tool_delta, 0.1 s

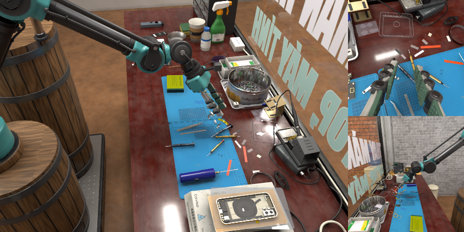R 161 687 768, 58 79 -21, -35 1 -94, 32. Camera 802, 0 69 73, 100 0 0

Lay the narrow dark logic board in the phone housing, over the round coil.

R468456499511499486500
